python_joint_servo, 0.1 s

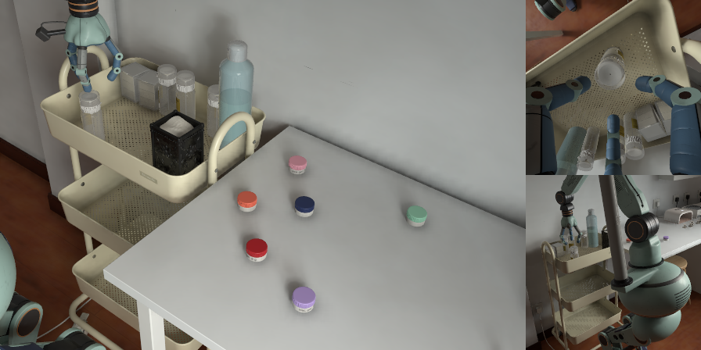R joints -11 18 108 -6 46 -12, 422 78 125, -4 -4 -100, 89 45 -5, 62, tips 0 -39 146, 34 19 147, -34 20 146. Torso joints 195. Base. Camera -433 -831 821, 69 37 -62, 52 -85 6
arm.servo_j([-0.196, 0.315, 1.888, -0.096, 0.803, -0.206])
arm.gripper.move(0.062)
arm.move_thumb(0.000, -0.039, 0.146)
arm.move_index(0.034, 0.019, 0.147)
arm.move_middle(-0.034, 0.020, 0.146)
torso.move(0.195)
base.move(0.000, 0.000, 0.000)

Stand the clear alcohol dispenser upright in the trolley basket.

arm.servo_j([-0.169, 0.283, 1.925, -0.054, 0.771, 0.005])
arm.move_index(0.033, 0.019, 0.147)
